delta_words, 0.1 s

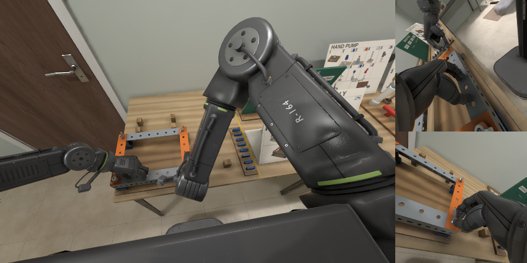R -39 527 217, -13 99 8, 10 -7 99, 9, tips 13 28 104, 21 49 106, 5 49 105, -9 36 47, -18 35 43. L -227 545 187, 0 100 1, -99 0 -15, 41, tips 13 -13 105, 20 -66 105, 6 -66 105, -8 -34 55, -18 -32 50. Base. Head -9 54. Camera 643, 0 81 58, 100 0 0

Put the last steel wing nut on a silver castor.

R down 6 away 1 close 9t501507498i499496499m500496498r500500500l500500500 L left 1 down 8 tipaway 0 open 1t497499500i501497500m500500501r500501500l500500500 B500500500
